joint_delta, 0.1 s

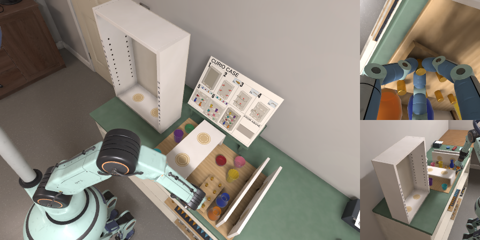R joints 52 33 106 40 32 -90, 350 -378 44, 28 2 -96, 96 10 28, 7, tips 0 -12 146, 10 6 146, -10 5 146. Torso joints 264. Base. Camera 57 -450 1071, 46 34 -82, 67 -74 7

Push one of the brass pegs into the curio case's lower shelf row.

R501493500494505506514t500523485i470482474m530483474 B500500500
